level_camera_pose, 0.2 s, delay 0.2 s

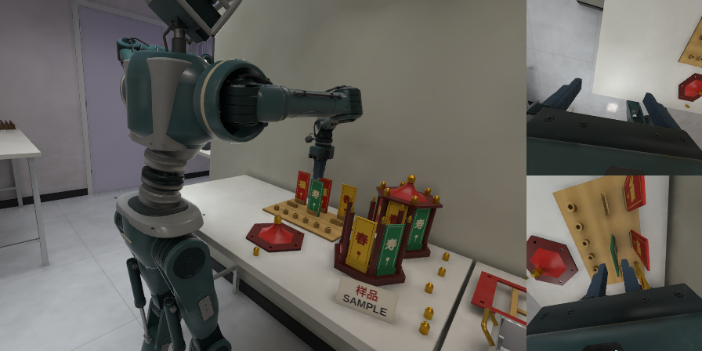R 249 281 1067, 1 100 1, 69 -1 72, 26. L -261 83 1294, 1 100 0, 72 -1 -70, 110. Base. Camera 463, 2 27 96, 100 -9 0
R562570517501600501569499572026 L435521573501600500572499430110 B500500500

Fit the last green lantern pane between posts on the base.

R563580516500600500569500572000
